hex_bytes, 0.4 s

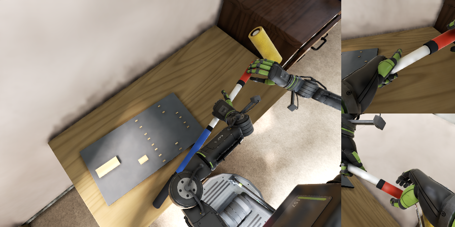R 350 667 457, -75 50 43, -53 -85 7, 48, tips 15 15 125, 21 78 125, 4 78 125, -12 78 122, -27 80 109. L 256 768 345, 41 86 32, 73 -9 -68, 0, tips 64 -97 78, 21 -32 68, 5 -31 58, -11 -30 51, -28 -39 66. Base. Camera 1668, 0 92 38, 100 0 0

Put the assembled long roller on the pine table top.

8228058BA8027F7808AF38018568018007A98008007A980080079C8018017A48007FB80380A800800800FFF800800800800800800800800800800800800800800800800800800
